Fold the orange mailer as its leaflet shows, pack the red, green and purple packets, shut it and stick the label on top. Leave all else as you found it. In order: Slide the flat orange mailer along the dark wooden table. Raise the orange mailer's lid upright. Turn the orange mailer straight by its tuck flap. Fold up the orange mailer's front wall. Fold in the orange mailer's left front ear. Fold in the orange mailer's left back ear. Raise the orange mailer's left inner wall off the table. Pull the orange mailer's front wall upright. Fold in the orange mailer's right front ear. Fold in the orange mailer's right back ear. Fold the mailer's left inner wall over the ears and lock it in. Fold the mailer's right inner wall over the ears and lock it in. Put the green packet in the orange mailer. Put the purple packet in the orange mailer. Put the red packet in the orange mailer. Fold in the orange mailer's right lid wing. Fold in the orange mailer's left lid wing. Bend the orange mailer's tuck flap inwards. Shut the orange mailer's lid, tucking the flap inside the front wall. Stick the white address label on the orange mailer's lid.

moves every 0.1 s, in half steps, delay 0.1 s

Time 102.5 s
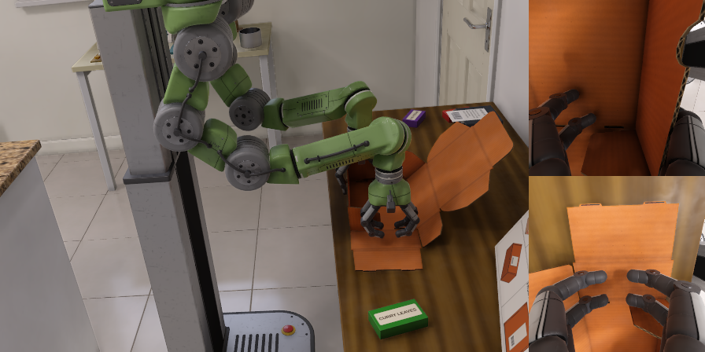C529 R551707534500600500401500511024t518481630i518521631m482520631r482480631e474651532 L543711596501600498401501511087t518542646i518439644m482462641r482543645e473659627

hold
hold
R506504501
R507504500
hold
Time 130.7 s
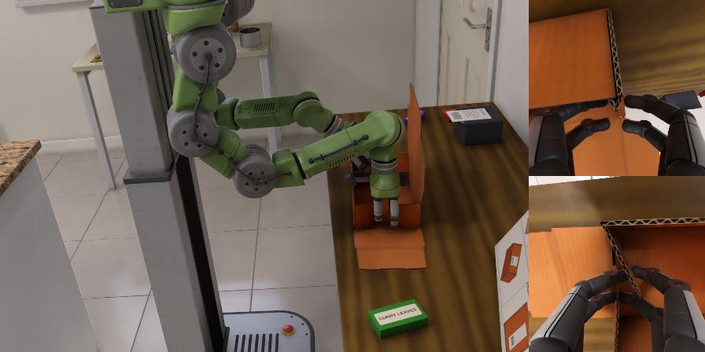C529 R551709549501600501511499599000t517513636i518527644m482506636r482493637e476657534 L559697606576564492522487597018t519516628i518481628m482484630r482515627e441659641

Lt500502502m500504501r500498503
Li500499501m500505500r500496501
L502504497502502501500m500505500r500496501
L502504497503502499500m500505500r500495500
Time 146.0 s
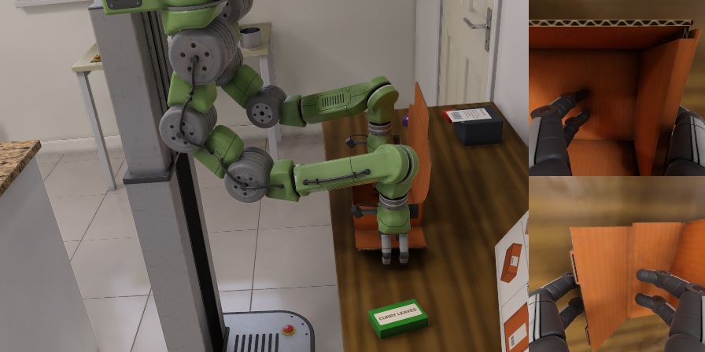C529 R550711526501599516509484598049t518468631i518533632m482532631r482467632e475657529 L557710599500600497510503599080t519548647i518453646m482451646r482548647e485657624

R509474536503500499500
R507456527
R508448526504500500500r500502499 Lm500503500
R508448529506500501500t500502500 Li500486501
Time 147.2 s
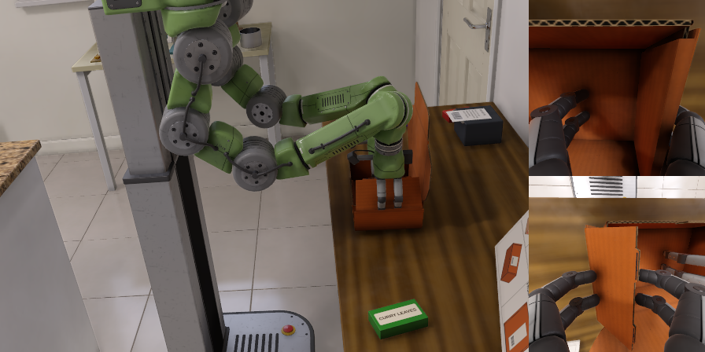C529 R552690551502597523509477597049t518468631i518533632m482532631r482468631e479652532 L557710599500600497510503599080t519548647i518453646m482451646r482548647e485657624

Rt500501500
Li500485501m500505501
R505500499
R506476513
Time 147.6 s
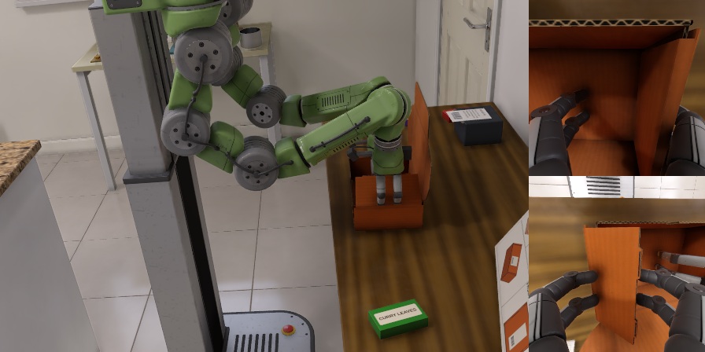C529 R553690553502597524509476597048t518469631i518533632m482532631r482467631e479652533 L557710599500600497510503599080t519548647i518452646m482451647r482548646e485657624

R507448523t500500501e513468506 Li500484501e495510497
R506438501499504502500 Lm500506501
R502446466497508501500
R499470443497520501500t500500499e486474489 Le495510497
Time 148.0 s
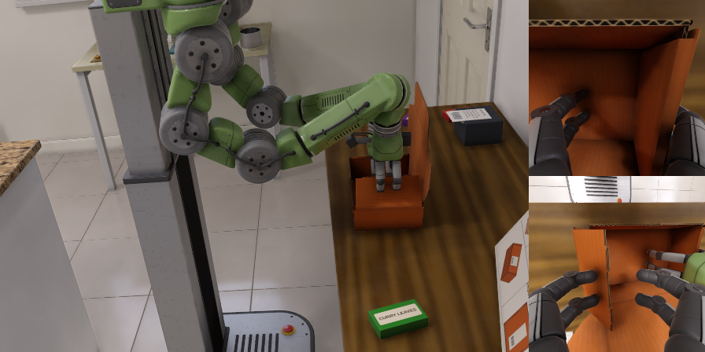C529 R553680554503597523511477597049t518468632i518533632m482532631r482467631e480645533 L557710599500600497511503599080t519548647i518452646m482451647r482548646e485658624

R500490439496532500500e480488490
R502504440496538500500t500499500 Li500484501
R502506440494538499500e489510495 Le492500498
R502508440494538499500e484514495 Li500483501m500507500
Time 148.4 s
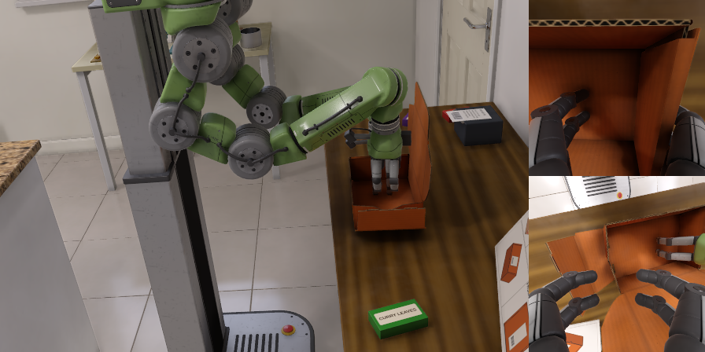C529 R552677542508598519531479593049t518468631i518533632m482532631r482467631e476645531 L557710599500600497511503599080t519548647i518453646m482451647r482548646e485658624

R503508441495538497500e483512494
R502510443494538499500 Lr500496501
R501508444492536498500
R502510447488536497500
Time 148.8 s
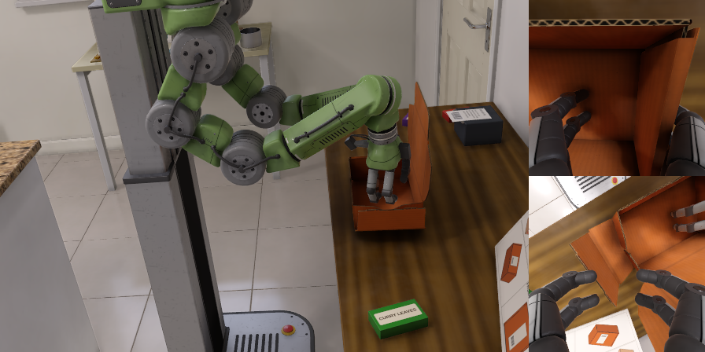C529 R551678531514598512555482582049t518468632i518533632m482532631r482467631e473647530 L557710599500600497511503599080t519548647i518452647m482453646r482548646e485657624

R502512450485536498500
R504512455487536499500
R503512457488536497500 Lm500504501
R503514457492536498500 Li500482500m500503501
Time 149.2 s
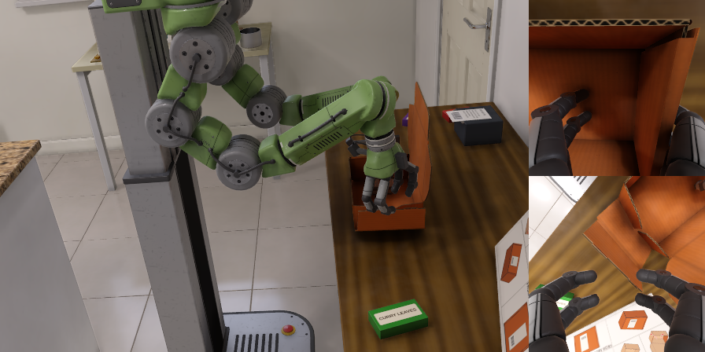C529 R551680521518598499573487567049t518468632i518533632m482532631r482467631e471650530 L557710599500600497511503599080t519548647i518452647m482454646r482548647e485657624

R503516457498536496500
R503518460503536495500
R500520465506536494500 Lm500502501
R500530469507534493500
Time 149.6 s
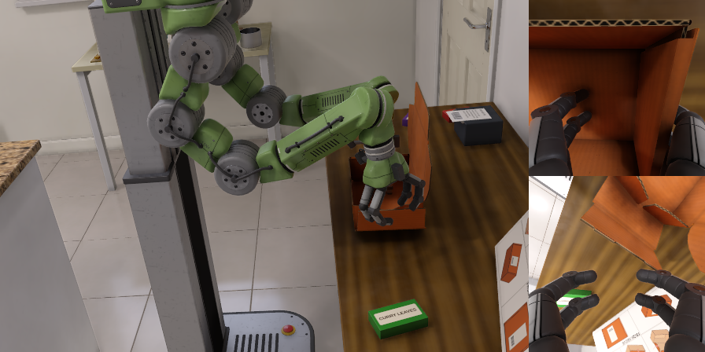C529 R550682512520598493588485546049t518468632i518533632m482532631r482467631e470653530 L557710599500600497511503599080t519548647i518452647m482454647r482548647e485658624

R500544474507532488500
R500564481508530484500 Lm500501500
R500580488509526482500 Lr500497500
R502588504509518485500
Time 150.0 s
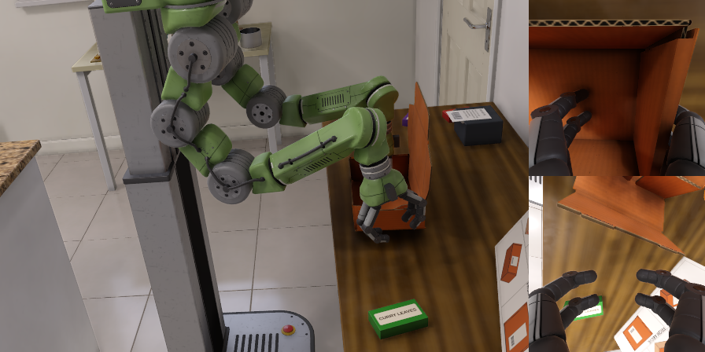C529 R550692508528596493594474524049t518468632i518533632m482532631r482467631e462660531 L557710599500600497511503599080t519548647i518452647m482453647r482547647e485658624

R504584516509510489500 Li500482500m500501501
R504554516506504494500 Lm500500501
hold
hold
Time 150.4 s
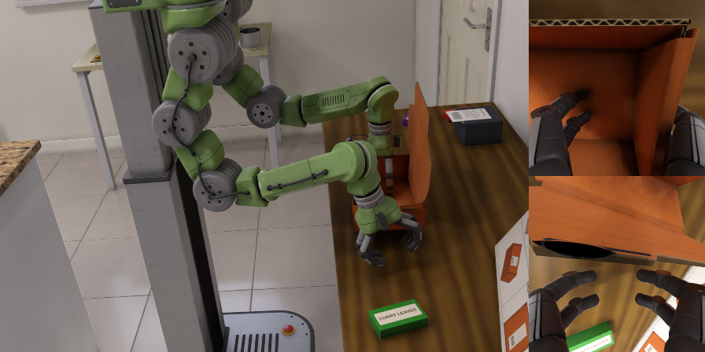C529 R550705510534594496593467516049t518468632i518533632m482532631r482467631e457663533 L557710599500600497511503599080t519548647i518452647m482453647r482547647e485657624

hold
Lm500499501
Lr500498501
hold
R505506496
hold
Lm500498500r500499500
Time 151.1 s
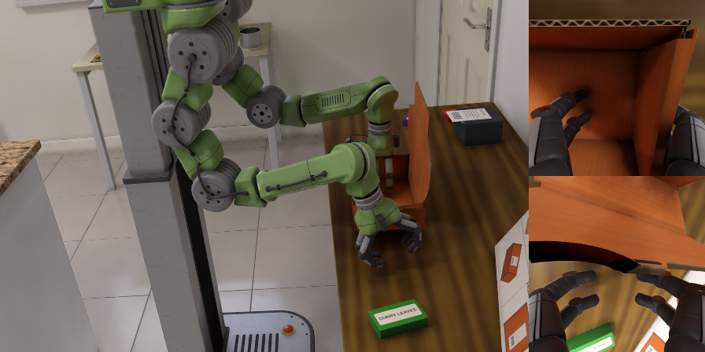C529 R549705510534594496593467516049t518468632i518533632m482532631r482467631e457663533 L557710599500600497511503599080t519548647i518452647m482453647r482547647e485658624

R505504499
Li500482499
R505506510502500501500
R507508530505498499500 Lm500498501
R509508543507498497500 Lm500497501
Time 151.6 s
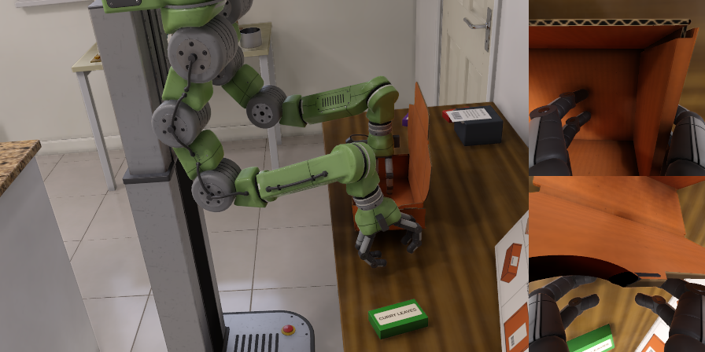C529 R550706513535594498593466516049t518468632i518533632m482532631r482467631e456663533 L557710599500600497511503599081t519548647i518452646m482453646r482547646e485658624

R510506548507498497500
R509496547505498496500 Lr500500501
R508484545500498496500 Li500483500
R508478540497496493500
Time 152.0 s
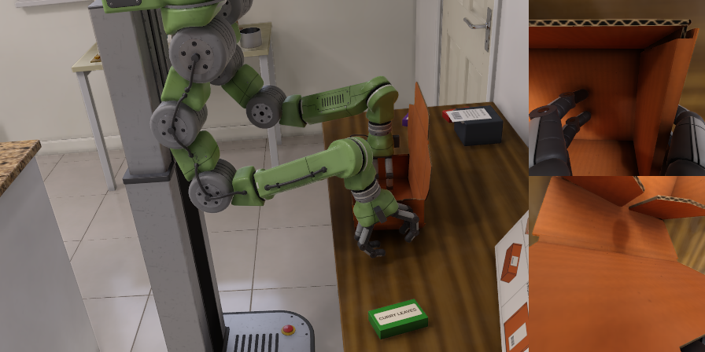C529 R551704523537593500591463516049t518468632i518533632m482532631r482467631e454663532 L557710599501600497511503599081t519548647i518451646m482453646r482547647e485658624

R510476537494494487500
R508482529488490481500 Lr500501500
R507488519484486476500i500500499 Lm500496501
R509490512482482472500
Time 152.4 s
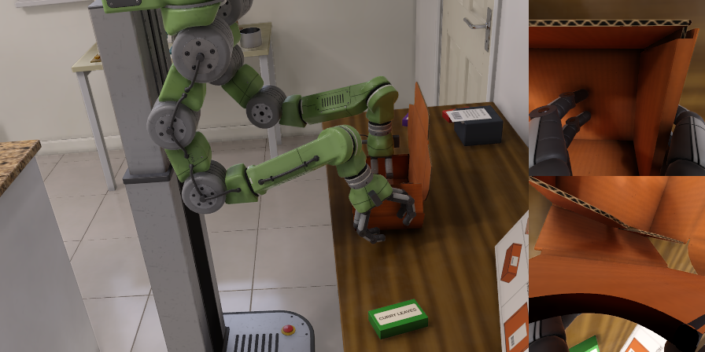C529 R552700529549587496585454525049t518468632i518533631m482532631r482467631e447663531 L557710599501600497511503599081t519548647i518451646m482453646r482547647e485658624

R507490511482482472500
R507484516480484471500
R506476520478486470500 Li500483501r500501500
R508476529479488473500 Lm500495501
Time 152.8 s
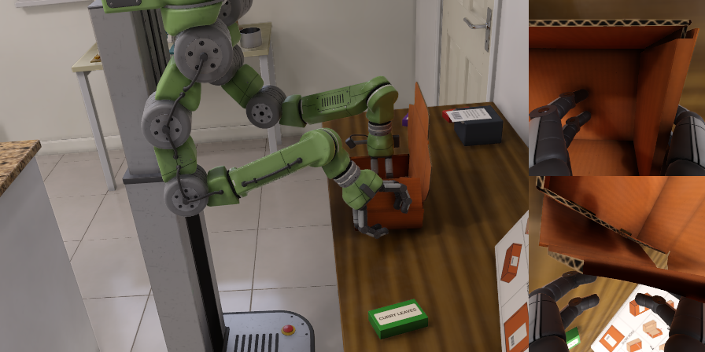C529 R553695533566574490570443542049t518468632i518532631m482532631r482467631e437662528 L557710599501600497511503599081t519548647i518452646m482453646r482547647e485658624

R509484538483490478500i500500501
R510494541483488485500 Lm500495501r500501500
R510500534481482493500
R509506524477478500500
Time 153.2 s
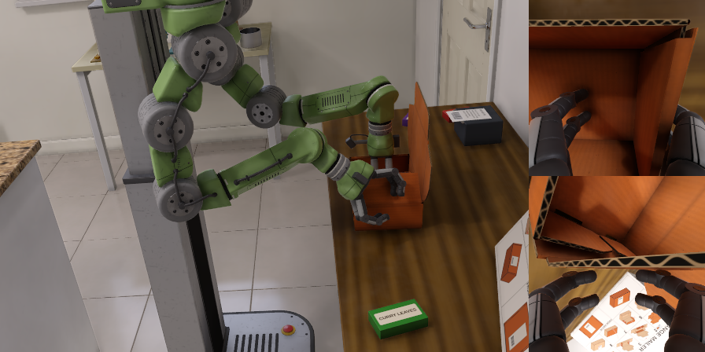C529 R554692541575565488559442556049t518468632i518532631m482532631r482467631e436661522 L557710599500600497511503599081t519548647i518452647m482453647r482548646e485658624

R508508517472476504500 Li500483500m500494501
R511510513471476506500
R511510513471476506500
R509512512473476507500
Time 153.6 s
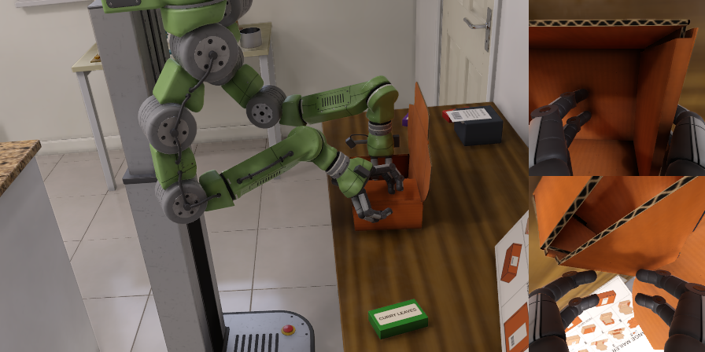C529 R555693544576564488549456575049t518468632i518532631m482532631r482467631e438662521 L557710599500600497511503599081t519548647i518452647m482453647r482548646e485658624

R507514511470474507500i500501500
R507516511470474507500 Lm500493501r500501501
R507518511470476507500 Lm500493500
R508516510471476506500i500500501
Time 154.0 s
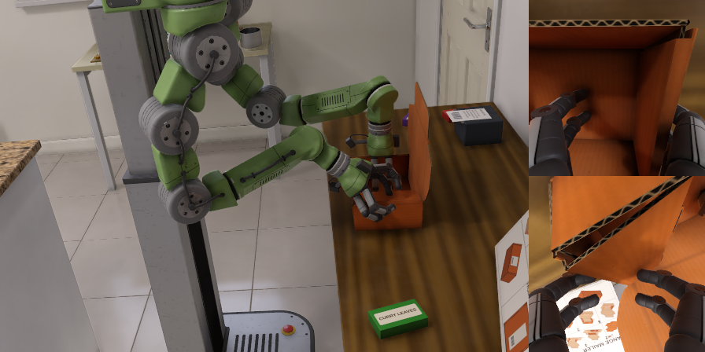C529 R555694547576564488537472589050t518467632i518533631m482532631r482467631e439662521 L557710599501600497511503599081t519548647i518451647m482453647r482548647e485658624

R508516510471476506500 Li500484500
R506514506478480505500i500499501 Lm500493500
R506510501488490504500
hold
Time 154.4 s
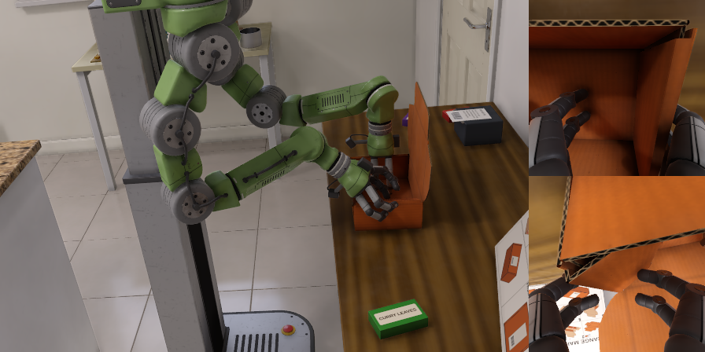C529 R556696549576564488524490597050t518468632i518533632m482532631r482467631e441662521 L557710599500600497511503599081t519548647i518451647m482450647r482548647e485657624

Lr500502500
Ri500499500 Lm500497500
R504504498501498503500t500502499m500497499r500503500 Li500484500m500498500
R504512498500494512500t500505499m500495499r500505500
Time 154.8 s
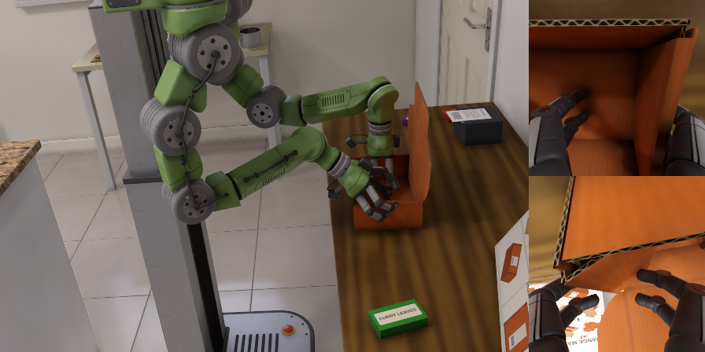C529 R556696549576565488523490597049t518468631i518533632m482532631r482468631e441662521 L557710599500600497511503599081t519548647i518452647m482449647r482548647e485657624

R503520499498488522500 Lm500499500
R503524499498486529500m500495500r500505500 Lr500501500
R503528499498486534500t500506500i500499500m500495500r500505500 Lm500499500
R504528498498488534500t500503500m500498500r500502500 Li500484500m500501500
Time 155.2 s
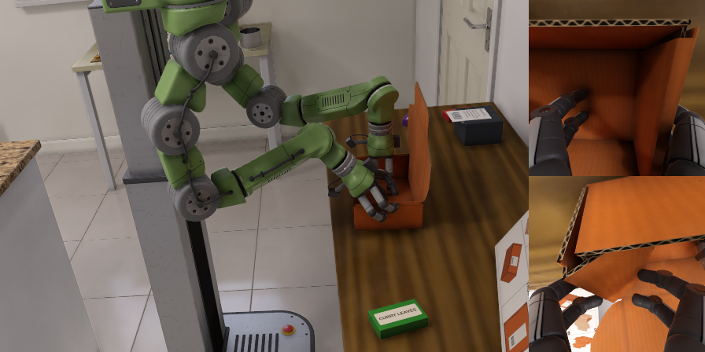C529 R555700550564577494516495598045t518473631i518534632m482526630r482474631e445662525 L557710599500600497511503599080t519548647i518452646m482449647r482548647e485657624

R507524500498492534500t500503499i500492498m500496498r500505498
R508522498498494534500
R508520498498494534500t500502499i500492498m500496499r500504498 Li500484500m500502500
R507518497500494535500i500494498r500503499
